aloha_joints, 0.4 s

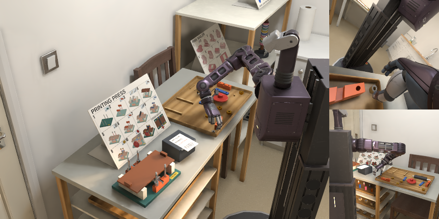R joints 58 86 -91 110 124 -69 -112, 254 -288 59, -7 12 -99, -47 87 14, 50, tips 13 8 104, 20 70 105, 5 70 105, -8 34 55, -18 33 50. Torso joints 635. Base. Camera 435 1246 1153, 4 -83 -55, -100 -5 0
[1.008, 1.499, -1.585, 1.924, 2.165, -1.209, -1.952, 0.62, 0.013, 0.008, 0.104, 0.020, 0.070, 0.105, 0.005, 0.070, 0.105, -0.008, 0.034, 0.055, -0.018, 0.033, 0.050, 0.635, 0.000, 0.000, 0.000]

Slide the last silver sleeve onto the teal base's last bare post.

[1.000, 1.421, -1.579, 1.904, 2.202, -1.330, -2.034, 0.62, 0.013, 0.008, 0.104, 0.020, 0.071, 0.105, 0.005, 0.070, 0.105, -0.008, 0.034, 0.055, -0.018, 0.033, 0.050, 0.635, 0.000, 0.000, 0.000]
